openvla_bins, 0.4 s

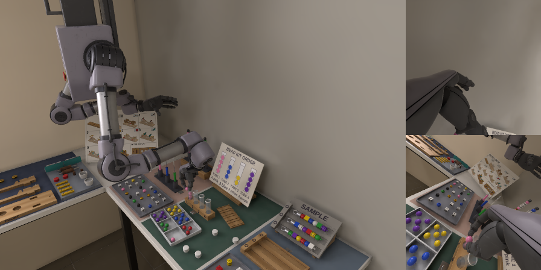R -64 221 1218, 3 91 40, -57 -31 76, 2, tips 15 35 124, 22 60 125, 5 44 63, -12 42 56, -28 40 51. L -181 -142 1455, 76 43 -49, -64 62 -45, 96, tips 15 12 123, 26 -105 124, 5 -106 125, -16 -106 121, -40 -102 103. Base. Camera 1560, -3 -91 -41

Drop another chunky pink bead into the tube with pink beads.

134 121 148 128 134 131 0 128 128 128 128 128 128 128 128 128 128 128 128 128 128 128 128 128 128 128 128 128 255 128 128 128 128 128 128 128 128 128 128 128 128 128 128 128 128 128 128
